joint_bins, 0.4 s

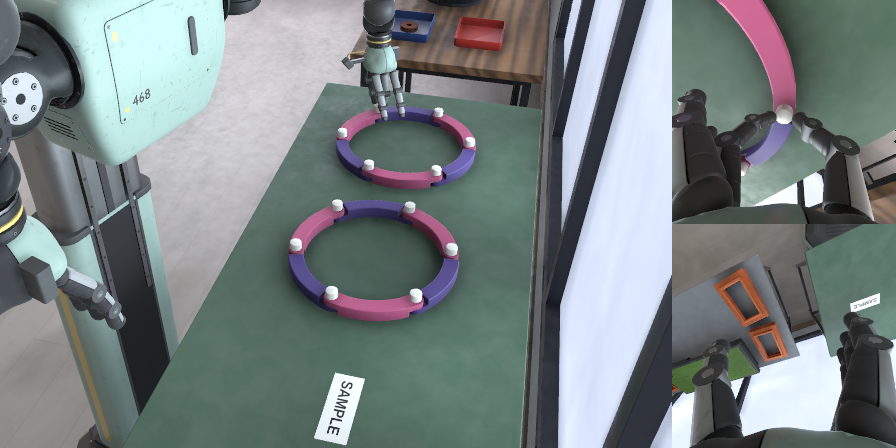R joints 1 136 4 110 -75 44 27, 398 -466 440, 0 0 -100, 0 100 0, 126, tips 0 -75 145, 23 74 147, 0 74 147, -23 74 147. L joints 80 118 -117 84 -53 12 21, 107 724 54, 6 -5 -100, -80 60 -8, 17, tips 0 19 145, 23 -89 140, 0 -16 146, -23 -88 140. Torso joints 814. Base. Camera 849 -692 934, -41 67 -62, 85 52 1

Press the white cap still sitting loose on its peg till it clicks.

128 128 128 128 128 128 128 255 128 128 128 128 128 128 128 128 128 128 128 128 117 139 153 161 113 117 121 87 128 138 128 128 119 122 128 117 129 128 119 122 128 128 128 128
